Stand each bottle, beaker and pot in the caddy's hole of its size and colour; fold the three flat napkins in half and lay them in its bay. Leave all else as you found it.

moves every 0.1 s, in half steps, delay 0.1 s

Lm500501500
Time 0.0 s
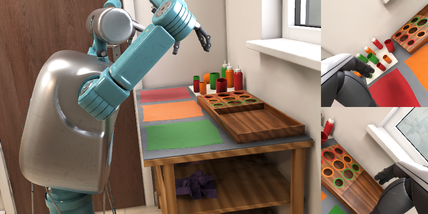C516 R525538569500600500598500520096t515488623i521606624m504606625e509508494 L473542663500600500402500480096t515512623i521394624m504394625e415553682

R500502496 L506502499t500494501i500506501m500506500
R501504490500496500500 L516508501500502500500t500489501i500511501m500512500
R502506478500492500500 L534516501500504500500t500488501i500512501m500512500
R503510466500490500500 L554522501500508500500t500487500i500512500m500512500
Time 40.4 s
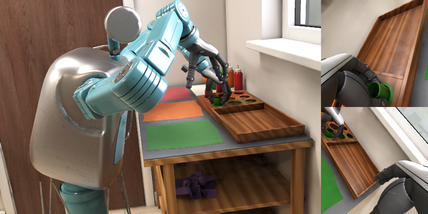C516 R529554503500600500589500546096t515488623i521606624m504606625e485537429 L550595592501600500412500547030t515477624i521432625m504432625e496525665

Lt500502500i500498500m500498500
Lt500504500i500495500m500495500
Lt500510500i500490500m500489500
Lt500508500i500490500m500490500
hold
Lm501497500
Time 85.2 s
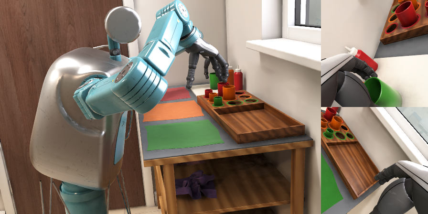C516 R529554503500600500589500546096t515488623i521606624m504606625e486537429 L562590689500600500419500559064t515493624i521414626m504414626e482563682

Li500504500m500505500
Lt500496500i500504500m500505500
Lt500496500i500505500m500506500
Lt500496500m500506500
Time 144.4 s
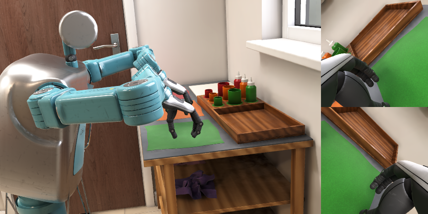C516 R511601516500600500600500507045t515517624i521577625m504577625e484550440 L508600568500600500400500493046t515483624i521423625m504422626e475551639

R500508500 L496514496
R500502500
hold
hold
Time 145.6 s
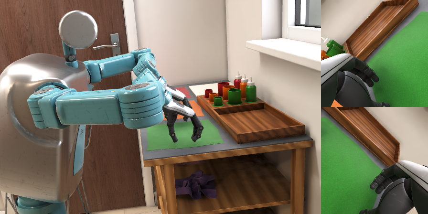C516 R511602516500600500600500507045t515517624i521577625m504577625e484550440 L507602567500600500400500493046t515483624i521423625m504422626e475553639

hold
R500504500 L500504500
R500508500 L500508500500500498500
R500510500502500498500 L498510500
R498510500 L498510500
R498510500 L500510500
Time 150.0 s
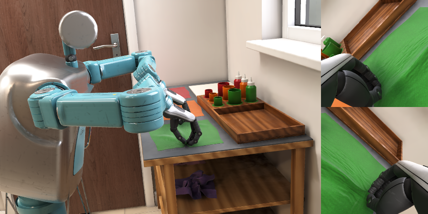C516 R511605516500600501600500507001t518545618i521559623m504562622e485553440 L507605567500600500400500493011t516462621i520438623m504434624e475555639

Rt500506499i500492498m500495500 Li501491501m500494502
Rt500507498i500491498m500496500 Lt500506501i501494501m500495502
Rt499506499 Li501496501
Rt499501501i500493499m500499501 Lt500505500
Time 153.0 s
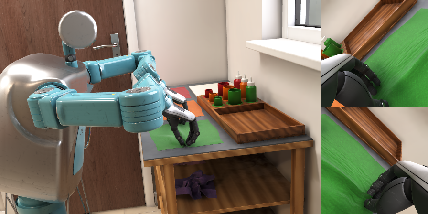C516 R511605516500600501600500507004t515538624i521557625m504558625e485553440 L508605567500600500400500493024t514478625i521432625m504445625e475555638

L500508502m500505500
Lt501495499i500501500m500501499
Lt502481496i500509498m500505497
Lt503469490i500517495m501508495
Lt504464487i499519493m501510495
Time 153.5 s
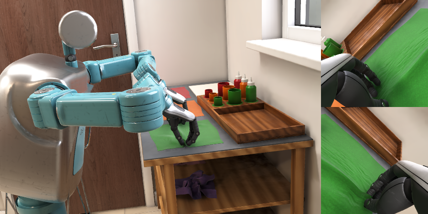C516 R511605516500600501600500507004t515538624i521557625m504558625e485553440 L507605567500600500400500493012t515471623i521437624m504450624e475555639

L502506500i499515495m501508497
Lt501486494m500507497
L500504500t498515507i501491504m499494504
R500500500 L500502500t498510506i501496503m499498503
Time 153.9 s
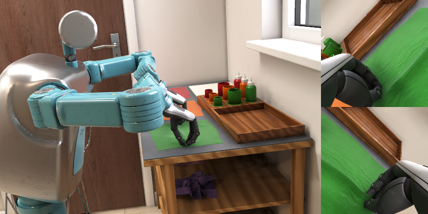C516 R511605516500600501600500507004t516537624i521557625m504558625e485553440 L508605567500600500400500493000t517454619i520445622m505456622e475555639

Lt498506505i501497503
L502504500t499500502i500499502
Lt499498501i500502501m500499501
Lt499496501i500503501
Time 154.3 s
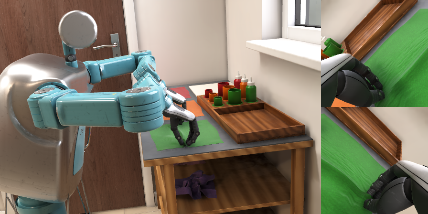C516 R511605516500600501600500506006t515536624i521557625m504558625e485553440 L507605567500600500400500493000t516459624i521444625m504454625e475555639

R502500500 Lt499495500i500504500
R502496500t500499500i500501500 L500502500500500502500t499494500i500506500
R502492500498498500500t500498500i500502500m500501500 L502500502i500506499
R500490502t500497500i500502500m500502500 L502494502t499495499i500507499
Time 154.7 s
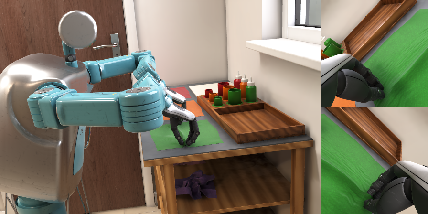C516 R511604516499600501600501507007t515536624i521558625m504558625e485552440 L507604567499600500400499493000t516457626i521447626m504453625e475555639

R500490502500500500500t500495500i500505500m500504500 L502492500t499496499i500503499m500498500
R502494500t500490500i500509500m500509500 L500494500t499511502i501487503m499483503
Rt500486500i500514500m500514500 Lt499531501i500468502m499466503
Rt500483500i500517500m500516500 L500500500t500540499i500465500m500460500
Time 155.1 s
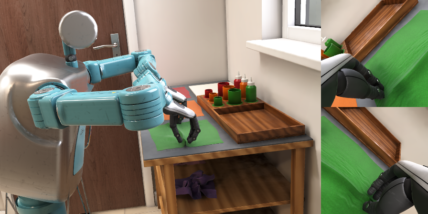C516 R511603516499600500600501507021t515528624i521565625m504565625e485551440 L508603567500600500400500493005t515462627i522442628m504443627e475554639

Rt500482500i500518500m500517500 Lt501530497i499475497m501472497
Rt500482500i500518500m500518500 Lt500518497i499485497m501485497
Rt500485500i500514500m500515500 Lt500510497
hold
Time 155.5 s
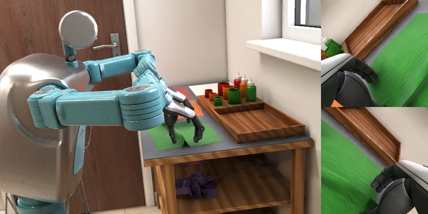C516 R511603516499600500600501507065t515507624i521588625m504587625e485551440 L508603567500600500400500493073t515497625i521409626m504408626e475554639

Lt500502500
Lt500500501m500499500
hold
R502500502 L500500498t500499500
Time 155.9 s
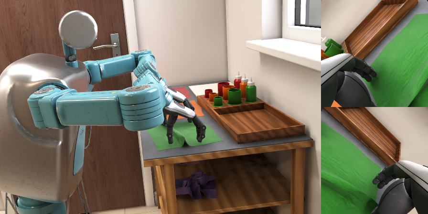C516 R511603516499600500600501507077t515500624i521593625m504593625e485551440 L508603567500600500400500493078t515500625i521407626m504407626e475554639

R504500502
R506500501 L500500498
R506500501
R504500502 L500500498
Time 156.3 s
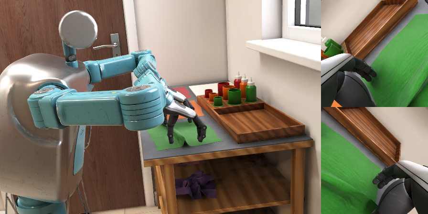C516 R512603516499600500600501507077t515500624i521593625m504593625e485551441 L508603567500600500400500493078t515500624i521407626m504407626e476554638

R504500502
R506500499 L498500498
R506500499 L498500498
R504500500 L500502496
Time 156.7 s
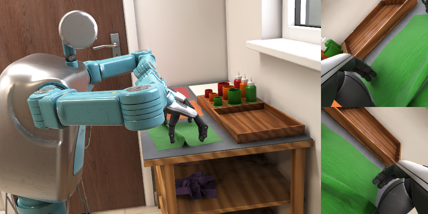C516 R513602516499600500600501507077t515500624i521593625m504593625e485551441 L507603566500600500400500493078t515500624i521407626m504407626e476554638

R504502502
R506502501 L500500498
hold
R502500500 L500500498
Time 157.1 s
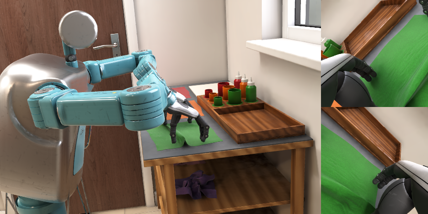C516 R514603516499600500600501507077t515500624i521593625m504593625e485552441 L507603566499600500400500493078t515500624i521407626m504407626e476554637

hold
R502500500
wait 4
L498500500
hold
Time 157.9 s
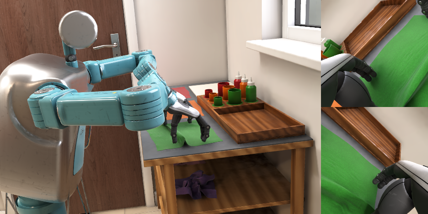C516 R514603516499600500600501507077t515500624i521593625m504593625e485552441 L507603566500600500400500493078t515500624i521407626m504407626e476554637

L498500498
hold
hold
hold
R500496500 L500496500
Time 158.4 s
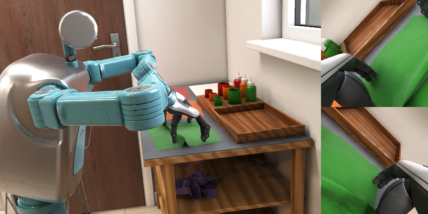C516 R514603516499600500600501507077t515500624i521593625m504593625e485552441 L507603565499600500400499493078t515500624i521407626m504407626e476554637

R500490500 L500492500
R500482502500498500500 L500484500
R498480502 L500478500
R498486502500494500500 L498476500500498500500
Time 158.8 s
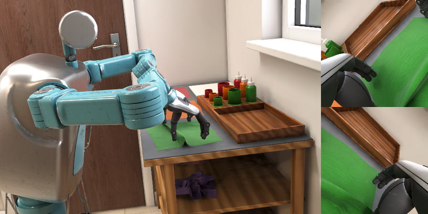C516 R514599517499600500600501508077t515500624i521593625m504593625e485550441 L507600565499600500400499493078t515500624i521407626m504407626e476553637

R498494502500490500500t500498500i500503500m500503500 L494478501500494500500t500503500i500497500m500497500
R500498502500488500500t500497500 L488486501500486500500
R498500504500488500500 L482494502500482500500
R499502506500488500500i500501500 L484504501500482500500
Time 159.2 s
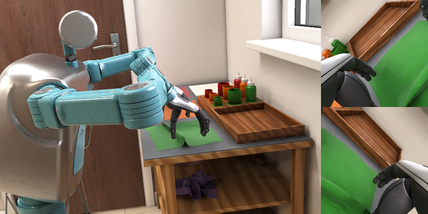C516 R514599517500600500599500516083t515497624i521595625m504596625e484550440 L504597566500600500401500484083t515503624i521404626m504404626e477551635

R498504504500488500500 L488512501500486500500
R500510502500492500500 L492520501500492500500e504504496
R498516500500496500500 L496524500
R498516502 L500520500
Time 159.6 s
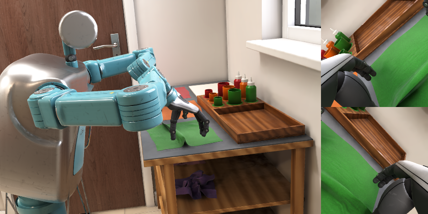C516 R514601518499600500598501522083t515497624i521596625m504596625e484552439 L503601566500600500403500478084t515503624i521404626m504404626e478552634

R500512500500498500500 L500512500500500502500
L500504500
R500502500 L500502500
hold
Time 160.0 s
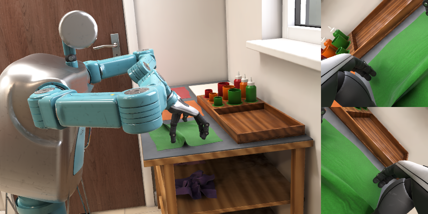C516 R514602518500600500597501523083t515497624i521596625m504596625e484552439 L503602566499600500403499478084t515503624i521404626m504404626e478553634

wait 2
R500502500
R502504500 L500502500
R502506500 L502506498
R502508500e500498500 L504508498500500498500
R504510500e500498500 L504510498
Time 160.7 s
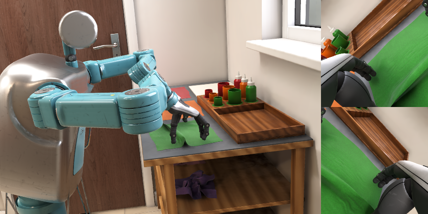C516 R514603518499600500597501523083t515497624i521596625m504596625e484553439 L503603566500600500403500478084t515503624i521404626m504404626e478554633

R504508500 L502508498
R502506500 L502504498
hold
L500502500
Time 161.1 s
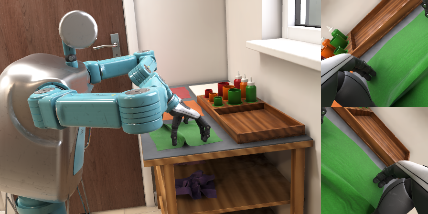C516 R515605518500600500597500523083t515497624i521596625m504596625e484553439 L504604565500600500403500478084t515503624i521404626m504404625e478554633

Rm500501500
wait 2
R500502500 L500502500
R500504500 L500504500
R500506500 L500506500
L500506500m500499500
R500508500 L500506500
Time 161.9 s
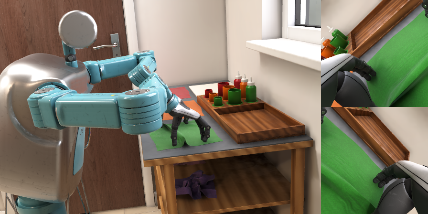C516 R515605518500600500597500523084t515497624i521596625m504596625e484553439 L503605565501600500403501478084t515503624i521404626m504404625e478555633

Rm500501501 Lm500499500
L500508500
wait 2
Rt500504500i500497500m500497500 Lt500496500i500502499m500504500
Rt500506500i500495500m500495500 Lt500495500i500504500m500506501
Ri500495500 Lt500494500i500504500
R500508498t500506500i500495500m500494500 Lt500494500i500506500m500506501
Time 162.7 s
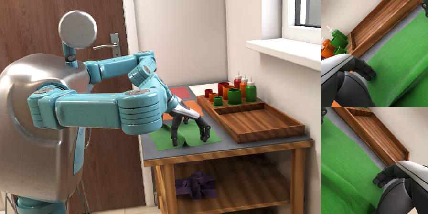C516 R515605518501600500597499523078t515500624i521592625m504595625e484553439 L504605565501600500403501478079t515500624i521408625m504405625e479555633

Rt500506500i500495500 Lt500494500
Rt500507500i500495500m500499500 Lt500493500i500505500m500501500
Ri500495500m500499501 Li500505500
Rt500507501i500495500 Lt500493500i500505500
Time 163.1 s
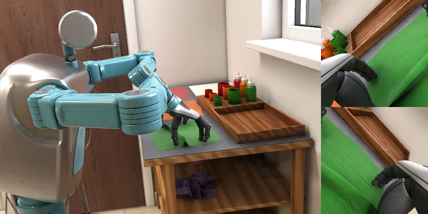C516 R515605518500600500597500523073t515503624i521587625m504596625e484553439 L504605565501600500403501478073t515497624i521413625m504404625e479555633

Rt500507501i500495500 Lt500493500i500505500m500501500
Ri500495500 Li500505500
Rt500505500i500495500m500499500 Lt500493500i500505500
Rt500499500i500495500
